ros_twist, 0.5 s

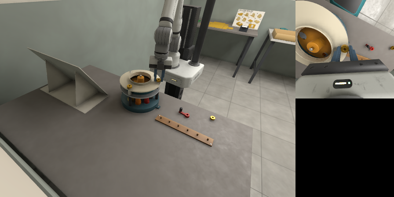R 406 123 171, 0 0 -100, -54 84 0, 26. Base. Camera 993 458 578, -64 -44 -63, -59 80 5

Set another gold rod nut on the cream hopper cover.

twist: {linear: {x: 0.001, y: -0.001, z: 0.001}, angular: {x: 0.00, y: 0.00, z: 0.60}}
gripper: {position: 0.041}
cmd_vel: {linear: {x: 0.000, y: 0.000}, angular: {z: 0.000}}
